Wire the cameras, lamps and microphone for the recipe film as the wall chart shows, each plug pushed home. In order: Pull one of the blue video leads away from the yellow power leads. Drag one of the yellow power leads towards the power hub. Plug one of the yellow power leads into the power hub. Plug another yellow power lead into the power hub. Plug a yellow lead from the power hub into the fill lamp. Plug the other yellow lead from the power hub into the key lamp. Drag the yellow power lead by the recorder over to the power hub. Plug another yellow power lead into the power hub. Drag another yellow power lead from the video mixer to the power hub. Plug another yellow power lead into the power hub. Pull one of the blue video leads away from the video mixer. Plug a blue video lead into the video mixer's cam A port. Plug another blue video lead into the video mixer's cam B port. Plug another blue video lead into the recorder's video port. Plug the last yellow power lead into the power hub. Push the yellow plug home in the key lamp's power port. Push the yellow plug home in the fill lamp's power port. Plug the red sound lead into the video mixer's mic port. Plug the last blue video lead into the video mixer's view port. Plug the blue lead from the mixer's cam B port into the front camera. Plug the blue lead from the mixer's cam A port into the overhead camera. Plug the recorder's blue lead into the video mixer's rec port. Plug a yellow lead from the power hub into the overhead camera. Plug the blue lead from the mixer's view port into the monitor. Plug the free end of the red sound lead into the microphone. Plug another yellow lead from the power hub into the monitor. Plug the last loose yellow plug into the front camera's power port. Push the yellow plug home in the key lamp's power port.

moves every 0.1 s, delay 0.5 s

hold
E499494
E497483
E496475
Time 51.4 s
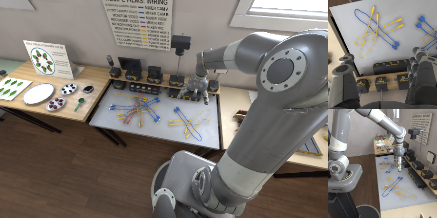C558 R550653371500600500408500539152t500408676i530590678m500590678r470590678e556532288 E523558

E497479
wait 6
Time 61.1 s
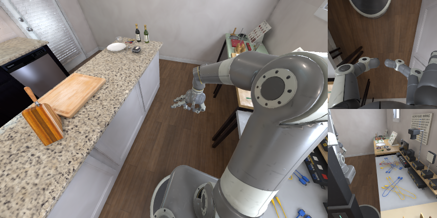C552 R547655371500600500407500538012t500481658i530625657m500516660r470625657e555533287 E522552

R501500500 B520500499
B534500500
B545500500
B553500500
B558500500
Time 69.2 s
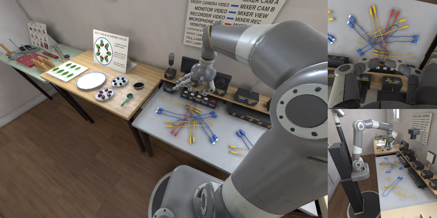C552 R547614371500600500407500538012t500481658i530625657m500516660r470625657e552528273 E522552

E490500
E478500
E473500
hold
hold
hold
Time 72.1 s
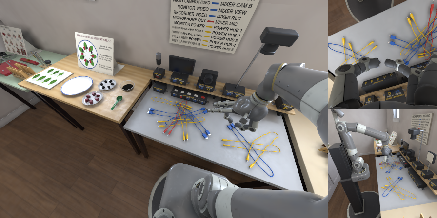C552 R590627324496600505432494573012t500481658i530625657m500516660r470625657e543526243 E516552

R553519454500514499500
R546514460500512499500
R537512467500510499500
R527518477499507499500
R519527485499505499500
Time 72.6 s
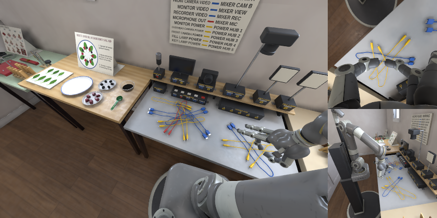C552 R622643296495600508458491590012t500481658i530625657m500516660r470625657e548525249 E516552

R511527492
R505520496
R501511499
R500504501500501499500
hold
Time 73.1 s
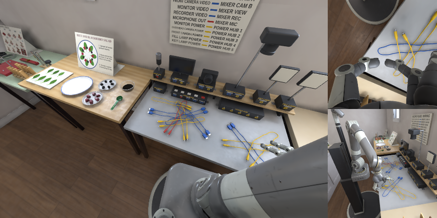C552 R643653278496599509476490597012t500481658i530625657m500516660r470625657e563527261 E516552

hold
R500502500
R501506501
R501512503
R501518503
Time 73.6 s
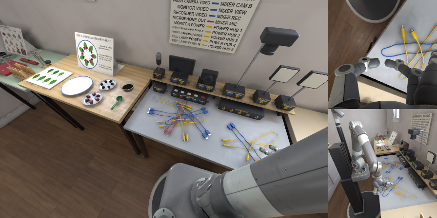C552 R645660276497600509478490597012t500481658i530625657m500516660r470625657e570529266 E516552

R501522502
R501523502
R501523501
R500521500
R499514500
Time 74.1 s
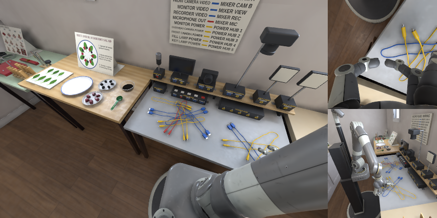C552 R645664277497600509478490597012t500481658i530625657m500516660r470625657e572529267 E516552

R499507500
hold
Rt500504500m500496500
Rm500495500
Rt500504501
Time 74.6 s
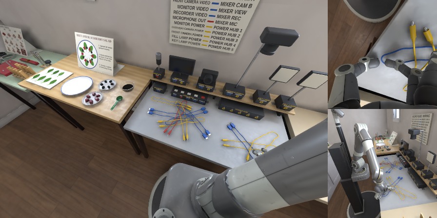C552 R645676277497600509478491597012t500481658i530625657m500516660r470625657e581533273 E516552

R500501500t500503501m500495500
Rt500503501m500495500
Rt500503501
R500500500t500503501m500497500
R500494500t500503501
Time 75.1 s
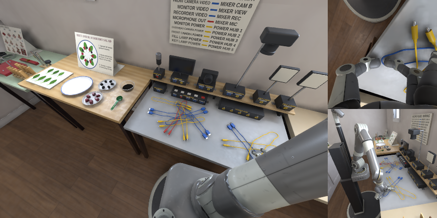C552 R645677277498600509478491597005t500484657i530625657m500513660r470625657e582534273 E516552

R500487500t500504500m500494499
R500480500t500505499m500494499
R500475500t500505499
R500466501t500505496i500498501m500491494r500498501
R500458501t500514490i500495504m500478484r500495504
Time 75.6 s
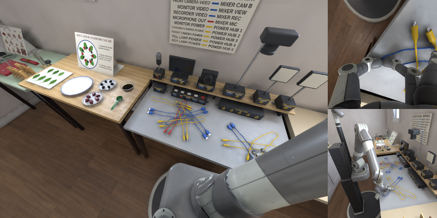C552 R645676277498600509478491597000t500489658i530625657m500508661r470625657e581533273 E516552

R499453501t500521484i500493506m500468473r500493506
R499450501t500523482i500492506m500466470r500492506
R500451501i500492506r500492506
R499453502i500492506r500492506
R499452503i500492505r500492505
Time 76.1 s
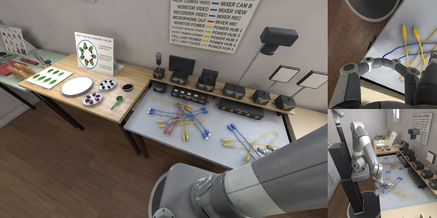C552 R645662277498600509478490597000t500489659i530623658m500508662r470623658e573530268 E516552

R499449504i500492505m500465471r500492505
R498444505i500492505r500492505
R498439506i500492505r500492505
R498436506i500492505r500492505
R498437507i500491504m500465470r500491504
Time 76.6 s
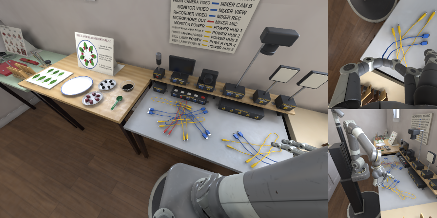C552 R645635278499600510478490597000t500490659i530613666m500508662r470613666e558526257 E516552

R498437507i500494503r500494503
R498439506i500495502r500495502
R498447505
R499458505
R500474504
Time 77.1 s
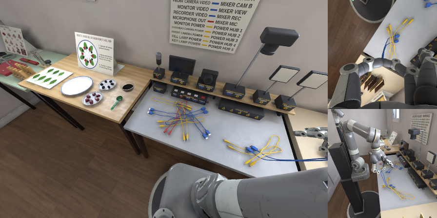C552 R644599281499600510478490597000t500490659i530599674m500508662r470599674e549525249 E516552

R500488502
R500496501
hold
R500500500
hold
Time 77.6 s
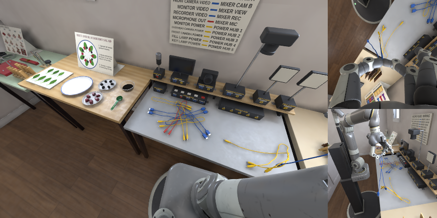C552 R643574283499600509478490597000t500490659i530595676m500508662r470595676e550525250 E516552

hold
hold
hold
hold
hold
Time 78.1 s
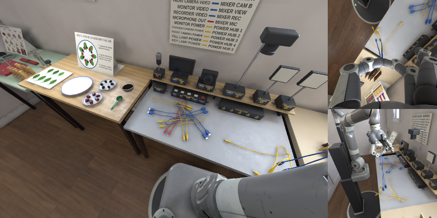C552 R642572284498600509478490597000t500490659i530595676m500508662r470595676e551525251 E516552

hold
hold
hold
hold
hold
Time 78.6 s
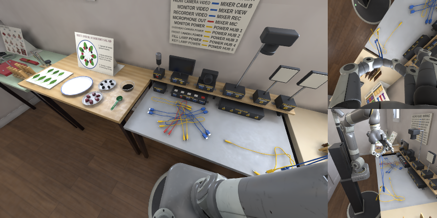C552 R643572284498600509478490597000t500490659i530595676m500508662r470595676e551525251 E516552

hold
hold
hold
hold
hold
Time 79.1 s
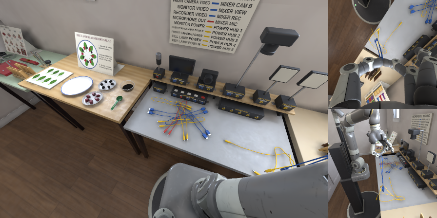C552 R643572284498600509478490597000t500490659i530595676m500508662r470595676e551525251 E516552

hold
hold
hold
hold
hold
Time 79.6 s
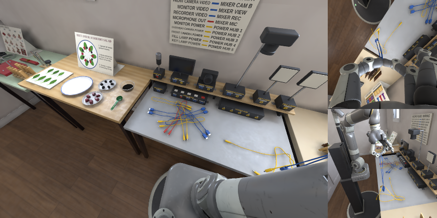C552 R643572284498600509478490597000t500490659i530595676m500508662r470595676e551525251 E516552

R499500502
R498501506
R494502515
R491504522500499500500
R489505527
R488505530
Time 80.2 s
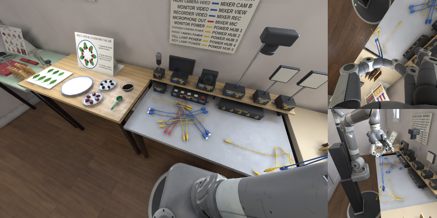C552 R642572284498600509478490597000t500490659i530595676m500508662r470595676e551525251 E516552

R487506531
R486506531
R483505529
R479505525
R474505519
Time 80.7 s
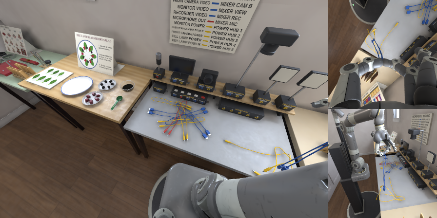C552 R638575296498600509477491597000t500490659i530595676m500508662r470595676e551525251 E516552

R470504514
R469503512
R469503512
R469504511
R469503511
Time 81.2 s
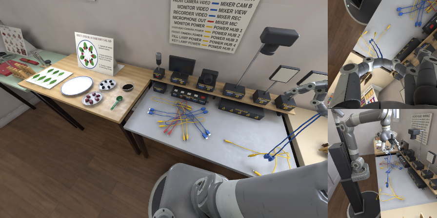C552 R628578310498600509477491597000t500490659i530595676m500508662r470595676e549525251 E516552

R472502510
R478503508
R486502505
R493500502
R498500501
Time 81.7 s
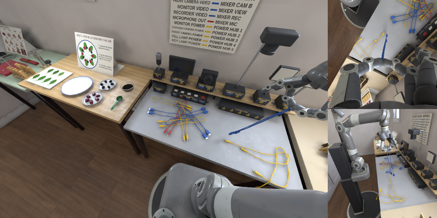C552 R611580317498600509477491597000t500490659i530595676m500508662r470595676e543526243 E516552

hold
R500500500
hold
hold
hold
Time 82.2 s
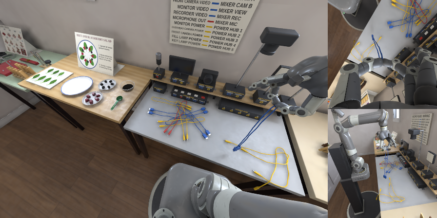C552 R602581320498600509477491597000t500490659i530595676m500508662r470595676e541526239 E516552

hold
hold
hold
hold
hold
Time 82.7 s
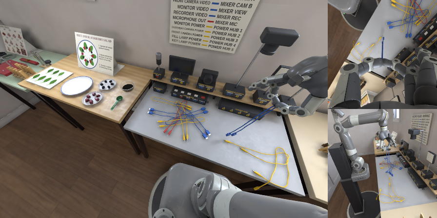C552 R602581320498600509477490597000t500490659i530595676m500508662r470595676e541526239 E516552

hold
hold
hold
hold
hold
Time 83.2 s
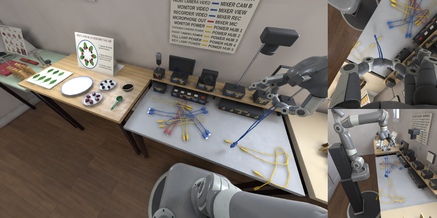C552 R602581320498600509477490597000t500490659i530595676m500508662r470595676e541526239 E516552

hold
hold
hold
hold
hold
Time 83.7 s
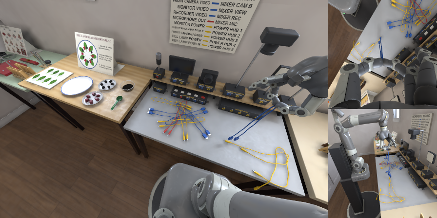C552 R602581320498600509477490597000t500490659i530595676m500508662r470595676e541526239 E516552

hold
hold
hold
hold
hold
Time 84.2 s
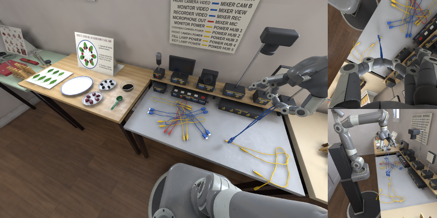C552 R602581320498600509477490597000t500490659i530595676m500508662r470595676e541526239 E516552

hold
hold
hold
hold
hold
